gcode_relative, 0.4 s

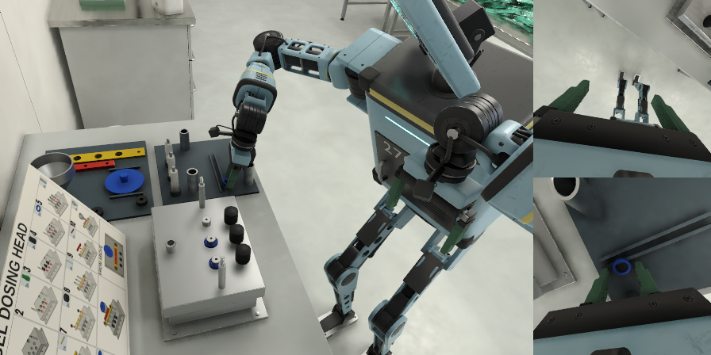R 413 -367 830, 26 -6 -96, -47 -88 -7, 45. L 361 175 1122, -1 0 -100, 0 -100 0, 110. Base. Camera 882 387 1612, -48 -59 -65, -82 57 8

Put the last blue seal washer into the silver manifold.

T1 G91 G1 X1.1 Y-0.7 Z-3.2
